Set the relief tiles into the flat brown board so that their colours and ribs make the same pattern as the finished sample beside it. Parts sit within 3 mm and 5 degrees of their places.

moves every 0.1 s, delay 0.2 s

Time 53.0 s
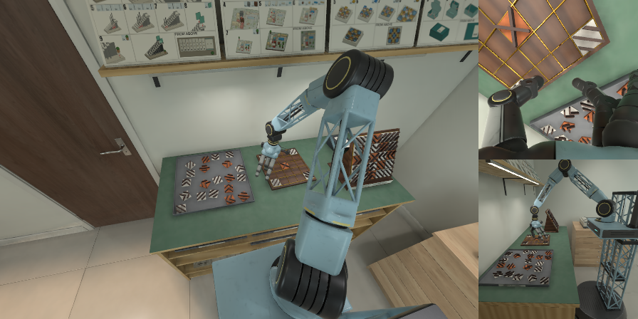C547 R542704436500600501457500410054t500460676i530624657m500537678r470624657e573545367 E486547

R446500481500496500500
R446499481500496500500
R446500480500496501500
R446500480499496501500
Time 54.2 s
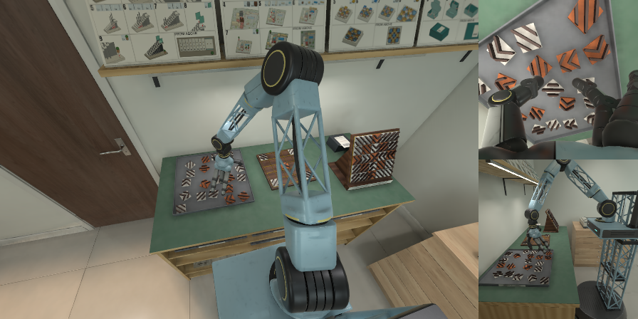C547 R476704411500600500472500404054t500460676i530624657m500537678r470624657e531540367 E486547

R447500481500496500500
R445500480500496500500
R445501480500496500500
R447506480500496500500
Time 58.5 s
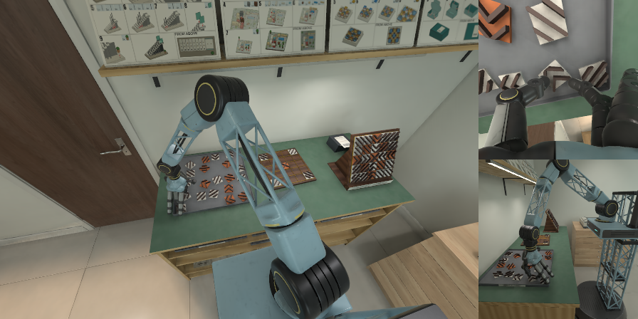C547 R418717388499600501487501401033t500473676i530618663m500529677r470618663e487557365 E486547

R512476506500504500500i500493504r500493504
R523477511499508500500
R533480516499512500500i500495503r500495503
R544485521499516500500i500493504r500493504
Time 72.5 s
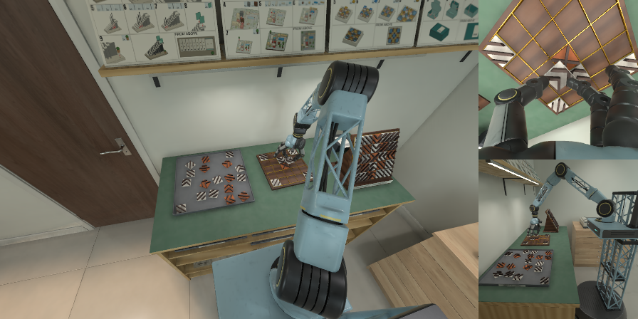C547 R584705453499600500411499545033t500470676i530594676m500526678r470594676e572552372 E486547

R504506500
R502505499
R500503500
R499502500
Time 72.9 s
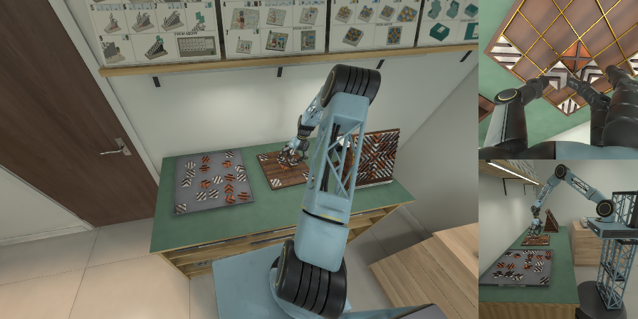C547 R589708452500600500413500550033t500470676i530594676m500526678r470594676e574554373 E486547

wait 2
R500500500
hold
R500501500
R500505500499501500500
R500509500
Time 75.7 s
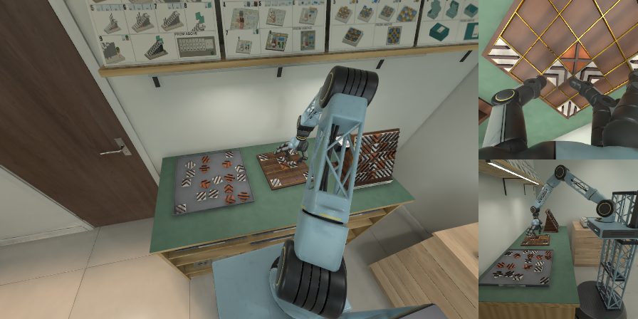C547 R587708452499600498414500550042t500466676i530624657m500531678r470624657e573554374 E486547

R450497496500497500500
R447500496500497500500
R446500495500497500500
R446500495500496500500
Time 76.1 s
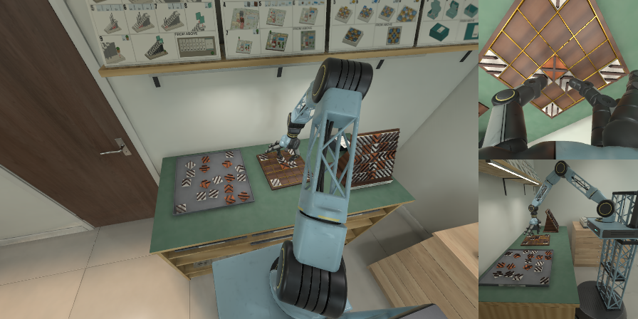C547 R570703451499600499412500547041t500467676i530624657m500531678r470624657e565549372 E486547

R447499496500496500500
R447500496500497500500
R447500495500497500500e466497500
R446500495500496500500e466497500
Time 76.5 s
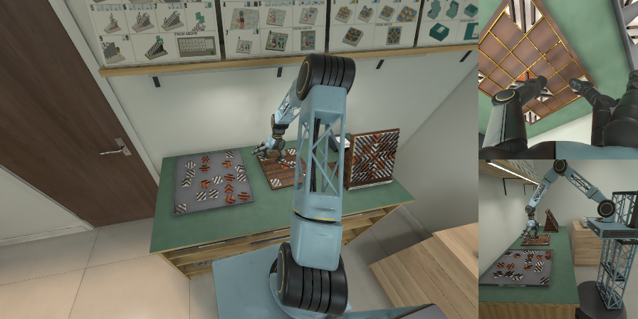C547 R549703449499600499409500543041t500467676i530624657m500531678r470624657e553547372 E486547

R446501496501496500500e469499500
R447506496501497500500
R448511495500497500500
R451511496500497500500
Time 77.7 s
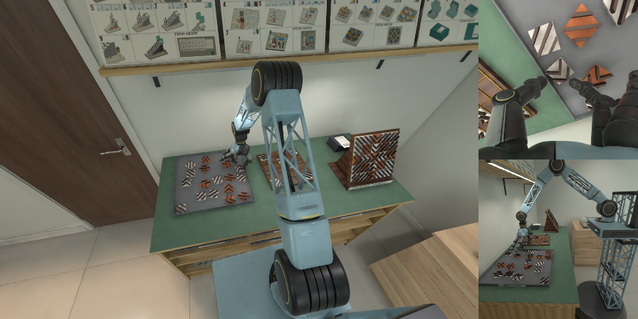C547 R500711444501600499406501533041t500467676i530624657m500531678r470624657e523551375 E486547

hold
hold
R500506500501500501500
R500512500501499501500
R500515499
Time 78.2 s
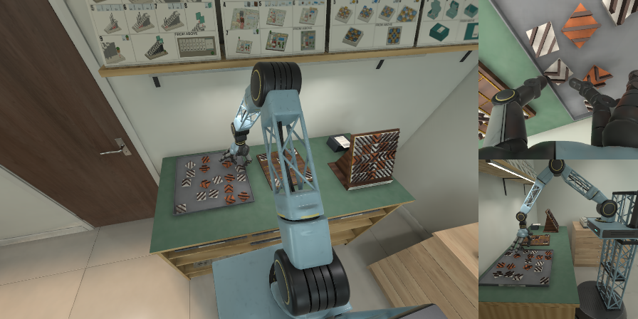C547 R499712444500600500406500533041t500467676i530624657m500531678r470624657e523552375 E486547

R499512500
R499508500
R500504500
R501502500
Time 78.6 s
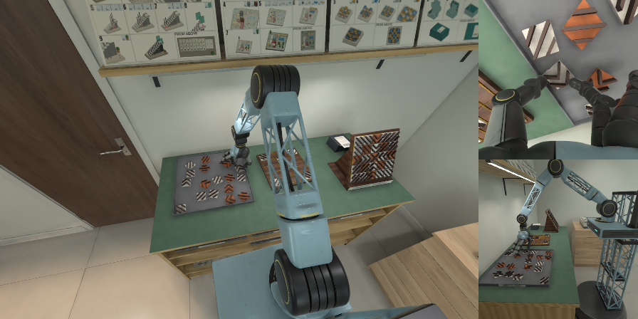C547 R499717444499600500405499532041t500467676i530624657m500531678r470624657e523555377 E486547

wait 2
Rt500501500m500499500
Rt500504500m500496500
hold
Rm500496500
Rt500504500m500496500
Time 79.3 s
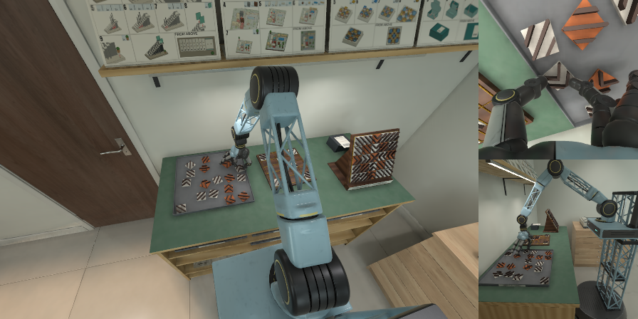C547 R499717444500600500405500532039t500468675i530624657m500530678r470624657e523555378 E486547

Rm500496500
Rt500499500m500500501
Rt500502500i500499501m500496499r500499501
Rt500505499i500495504m500492498r500495504
Rt500508498i500493506m500489496r500493506
R500500500i500492506r500492506
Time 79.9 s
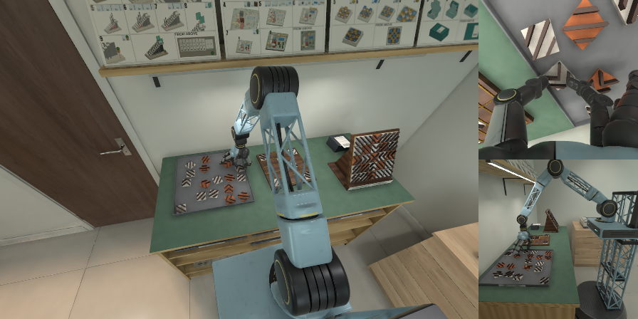C547 R499717444500600500405500532033t500469676i530624657m500526678r470624657e523555377 E486547

R499494500i500492506r500492506
R500487499i500492506r500492506
R503479499500503500500i500492505r500492505
R507476500500506500500i500492505r500492505
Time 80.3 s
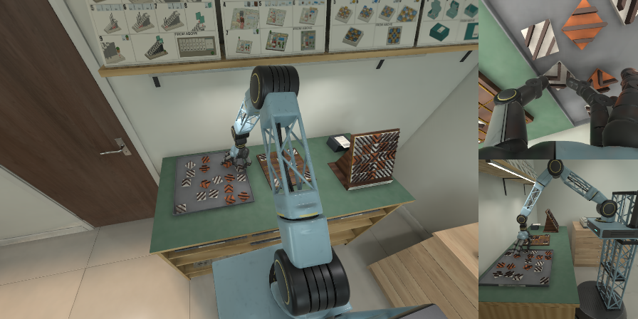C547 R499716444500600500405500532033t500469676i530614665m500525678r470614665e523555377 E486547

R512477501500510500500i500492505r500492505
R519481500500515500500i500492505r500492505
R525485500500519500500i500492504r500492504
R528489500500522500500i500491504r500491504
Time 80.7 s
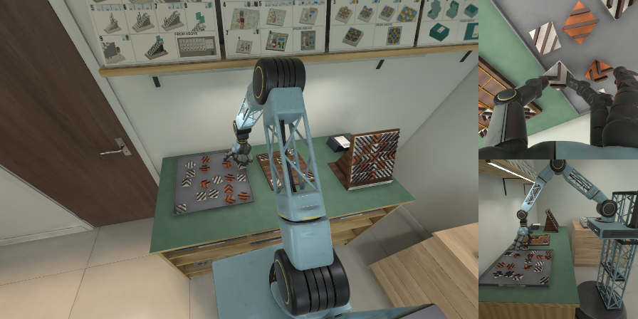C547 R502707444500600501409499542033t500469676i530605671m500525678r470605671e525549373 E486547

R529495500499524500500
R530499500499524500500
R530500500499524500500
R530499500500524500500
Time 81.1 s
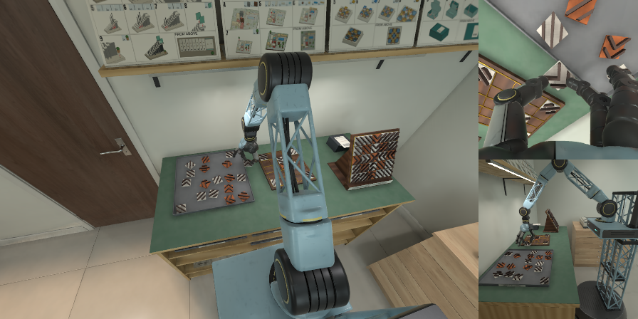C547 R514704444500600500427500568033t500469676i530596675m500525678r470596675e527545370 E486547

R530499500500524500500
R529500500500524500500
R529500500500524500500
R529500500500524500500
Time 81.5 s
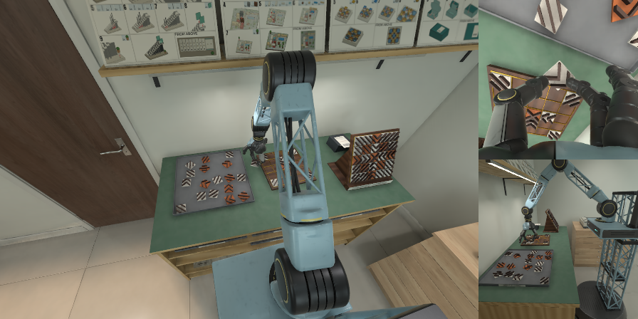C547 R526703444500600500454500589033t500469676i530595676m500525678r470595676e530544370 E486547

R530499500500524500500
R530500500500524499500
R529500500500524500500
R529500500500524500500
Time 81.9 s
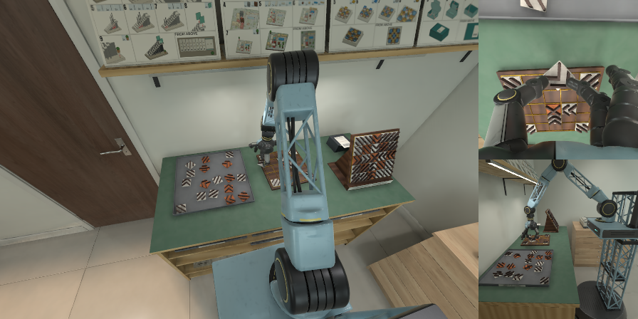C547 R538703444499600500487500599033t500469676i530595676m500525678r470595676e532544370 E486547

R531501500500524500500
R530502500500523500500
R526502500500521500500e501505504
R522502500500519500500
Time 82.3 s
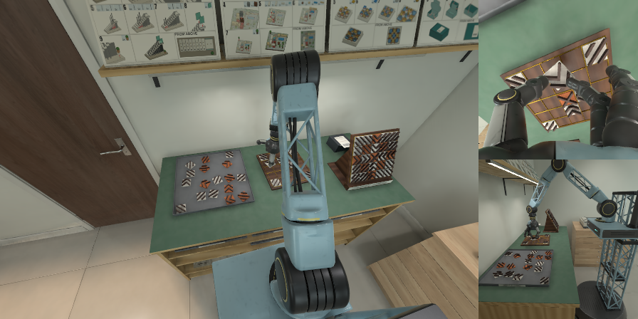C547 R550704445500600500521500598033t500469676i530595676m500525678r470595676e534545371 E486547

R518504500500515499500
R514506500500511499500
R509507500500507500500
R505507500500504500500
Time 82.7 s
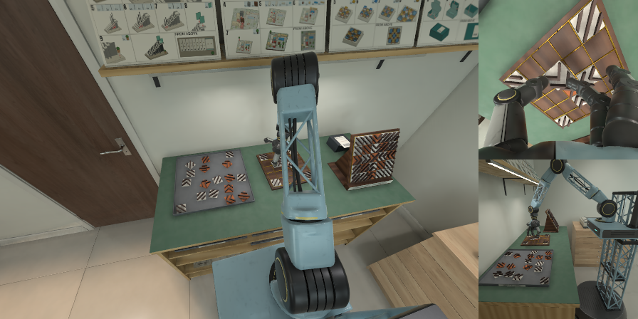C547 R559705445500600500545500589033t500469676i530595676m500525678r470595676e535547373 E486547

R502506500
R500506501
R500504500
R500502500
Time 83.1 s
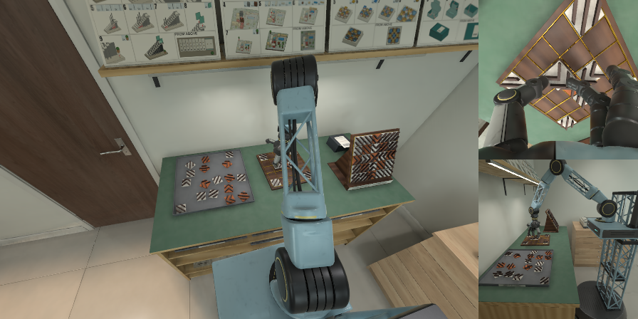C547 R561708445500600500549500587033t500469676i530595676m500525678r470595676e535549374 E486547

R500500500
R500500500
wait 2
R501504500500501500500
R501508500
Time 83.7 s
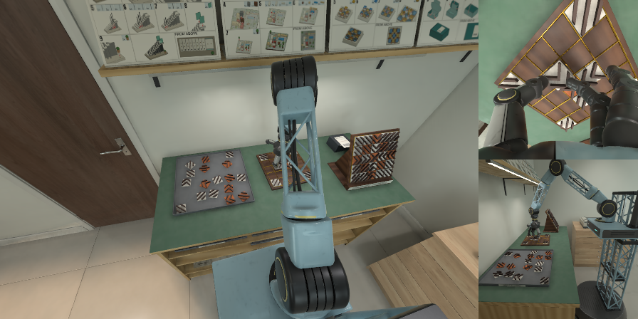C547 R561709445500600500549500587033t500469676i530595676m500525678r470595676e535550375 E486547

R502511500
R501510500
R501509499
R500507499
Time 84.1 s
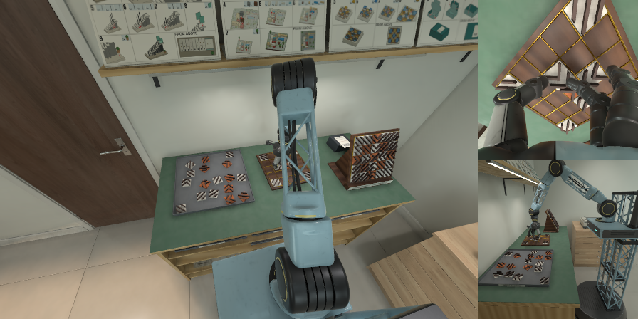C547 R561712445500600500550500587033t500469676i530595676m500525678r470595676e536552376 E486547

R500504500
R500502500
hold
hold
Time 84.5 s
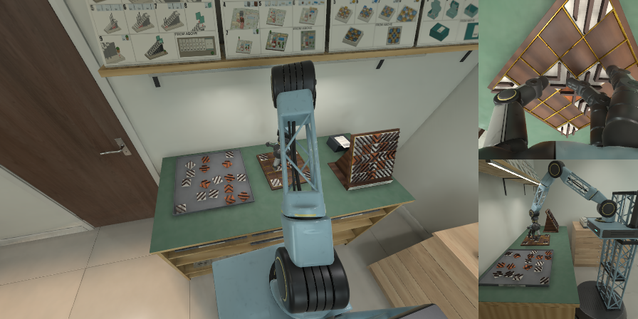C547 R562715445500600500550500587033t500469676i530595676m500525678r470595676e536553378 E486547

R500501500t500507498i500502499m500491497r500502499
R500500500t500503499i500514493m500497499r500514493
Rt500499500i500519490m500503500r500519490
Rt500497500i500522486m500506500r500522486
Ri500518487r500518487
R500498500t500497500
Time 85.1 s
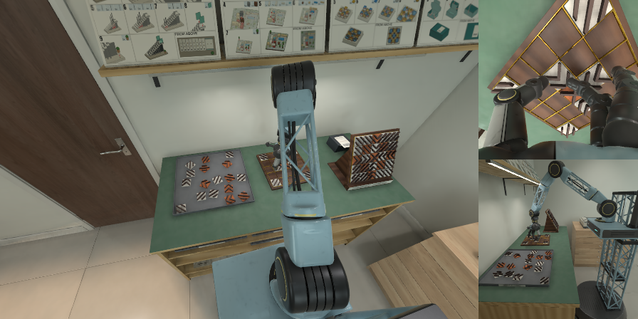C547 R562715445500600500550500587033t500469676i530607670m500526678r470607670e536553378 E486547

R500493500
R499487499
R495481498
R488478497500501501500t500501500
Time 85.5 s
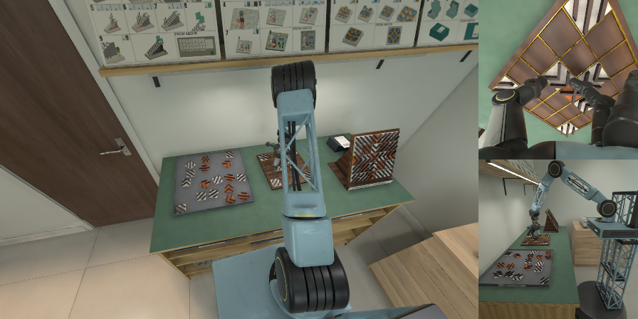C547 R562714445500600500550500587041t500467676i530625657m500531678r470625657e536553377 E486547

R476480496
R466485494500501500500
R456492491
R449496490500502500500
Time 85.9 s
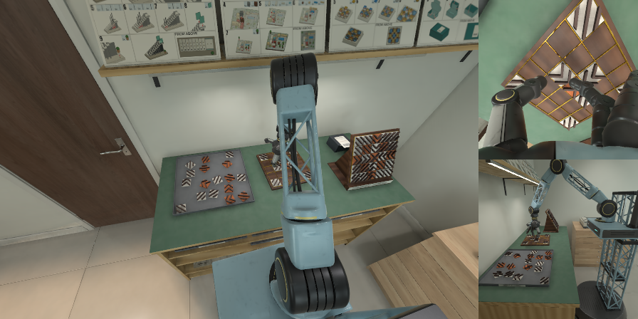C547 R557706444499600501551500586042t500467676i530625657m500531678r470625657e533547373 E486547

R446500489499502500500
R445500490499502500500
R445500489
R445500489500502500500
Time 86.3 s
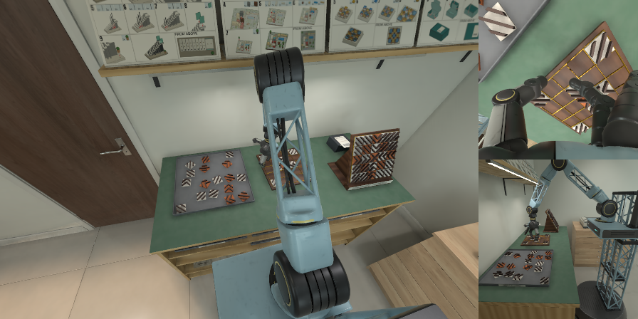C547 R537703440500600501553500585041t500467676i530625657m500531678r470625657e521543368 E486547

R446500489500502500500
R445500490500502500500
R445500490
R445500489500502500500e466502486
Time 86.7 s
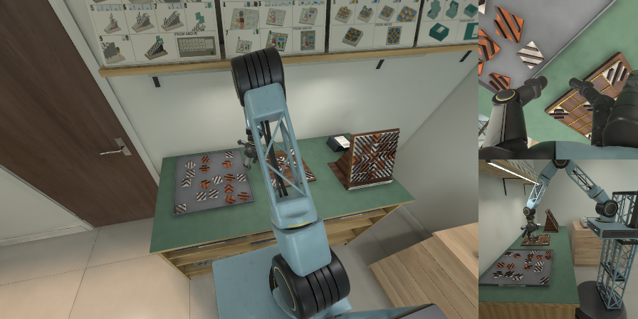C547 R515703435500600500555500584041t500467676i530625657m500531678r470625657e508543363 E486547

R446500489e466503486
R446500489500502501500e468504486
R446499489e470504486
R446499489500502500500e471505485
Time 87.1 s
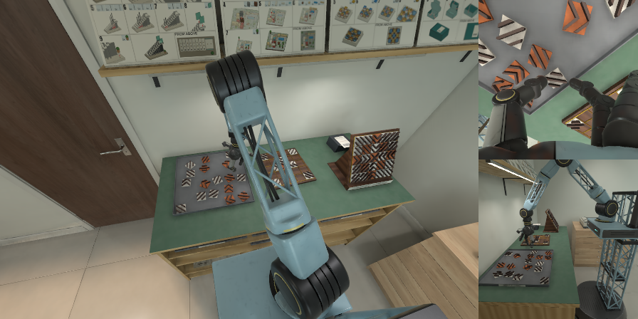C547 R493704431500600500557499582041t500467676i530625657m500531678r470625657e494543357 E486547

R445499490500502500500e471506485
R445500490500502500500
R446500490
R446500489500501500500
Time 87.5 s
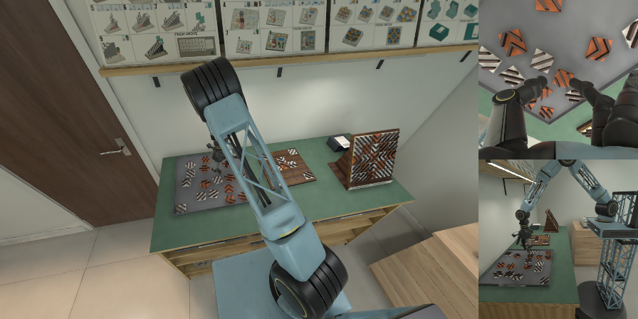C547 R471703426500600500559500581041t500467676i530625657m500531678r470625657e482545351 E486547

R446500489500502500500
R445501489
R445506490500502501500
R447510490
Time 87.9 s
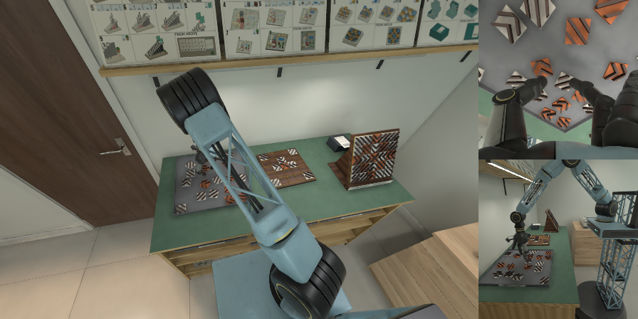C547 R449703422500600500561500579041t500467676i530625657m500531678r470625657e470549345 E486547

R452511490500502500500
R457508491
R466508493
R476509496500501501500
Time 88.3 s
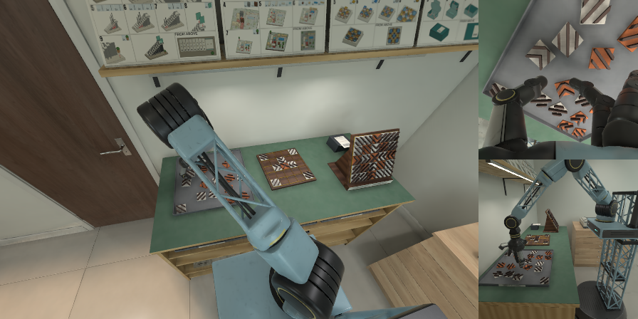C547 R427707417500600500563500577041t500467676i530625657m500531678r470625657e460556340 E486547

R485509498
R491507498
R496504499
R499502500
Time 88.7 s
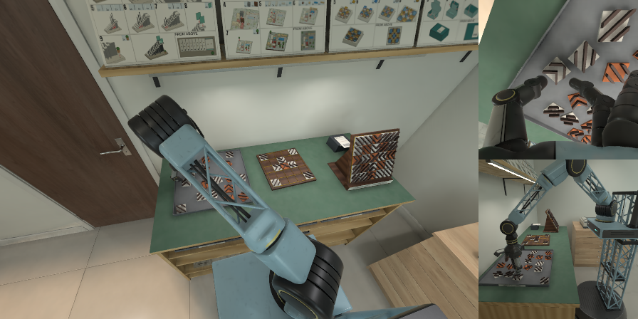C547 R416710415500600500564500576041t500467676i530625657m500531678r470625657e454562338 E486547

hold
hold
hold
R501506499
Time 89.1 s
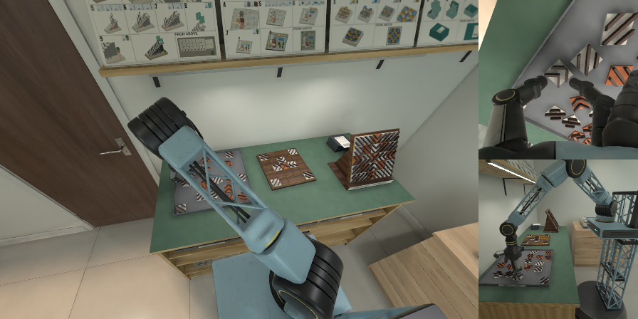C547 R415711415500600500564500576041t500467676i530625657m500531678r470625657e454563339 E486547

R502512499500499500500
R502515499
R501513499
R500509499
R500505500
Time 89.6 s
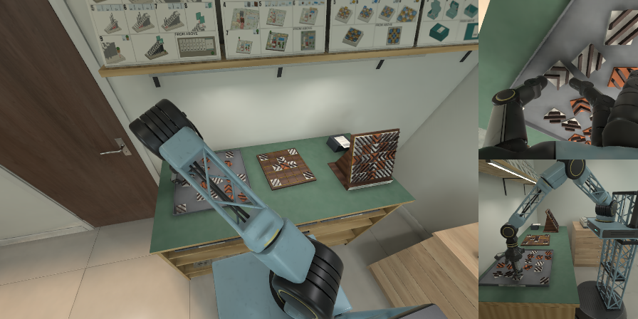C547 R415715414500600500564500577041t500467676i530625657m500531678r470625657e453565340 E486547

hold
R501501500
hold
hold
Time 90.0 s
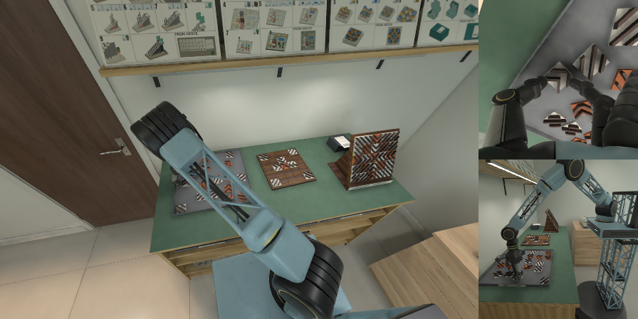C547 R415718414500600500564500577041t500467676i530625657m500531678r470625657e453566341 E486547

Rt500501500m500499500
Rt500504500m500496500
hold
Rt500504500m500496500
Rt500504500m500496500
Rt500501500m500495500
Rt500499500
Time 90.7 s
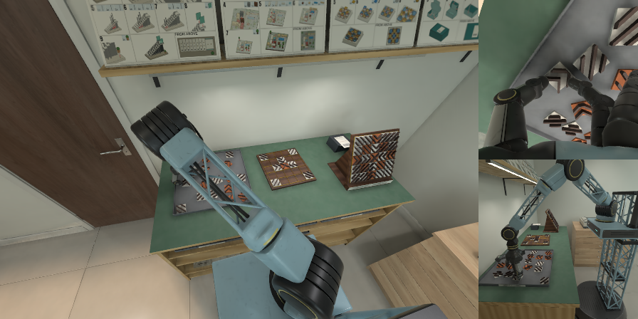C547 R415718414500600500564500577035t500470676i530625657m500528678r470625657e453566341 E486547

Rm500495500
Rm500495500
Rm500495500
Rm500495500
Rt500502500m500497499
Rt500506498i500497502m500492497r500497502
Rt500509498i500493506m500488496r500493506
R500500499i500493506r500493506
R500494499i500492506r500492506
R501486500i500492506r500492506
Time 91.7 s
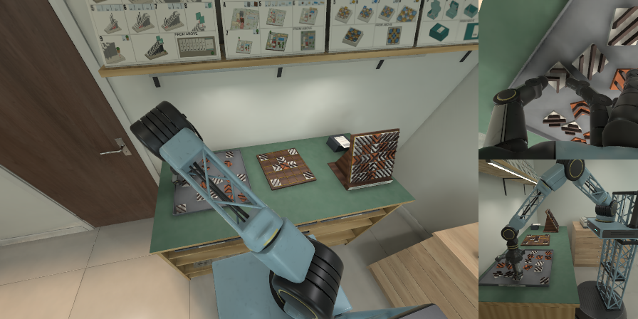C547 R415718414500600500564500577033t500468676i530620661m500524678r470620661e453566341 E486547

R506479501i500492506r500492506
R513477501i500492505r500492505
R523478503500499500500i500492505r500492505
R535480504e517478499
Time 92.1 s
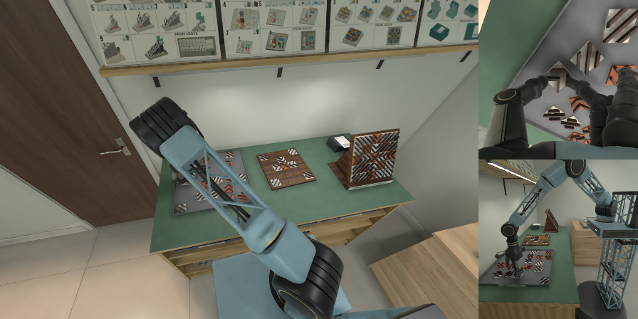C547 R417712414500600500564500577033t500469676i530611668m500525678r470611668e454563339 E486547

R546484506500499500500i500493504r500493504
R553488506499498500500
R556494507
R557498507500498500500i500497501r500497501
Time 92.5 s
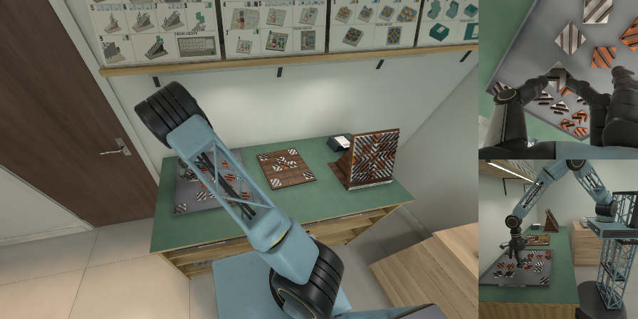C547 R432704416500600500563500578033t500469676i530602673m500525678r470602673e461554339 E486547

R557500506
R557499506500498499500i500497501r500497501
R557499507i500496501r500496501
R556500506
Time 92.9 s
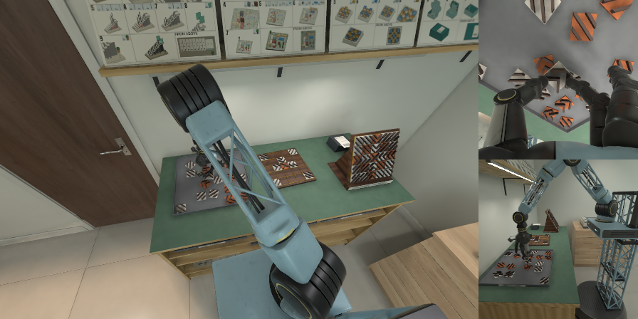C547 R455703419499600500560500580033t500469676i530598675m500525678r470598675e473547345 E486547

R556500506500499500500
R557500506500498500500
R557500507
R556500507500498499500
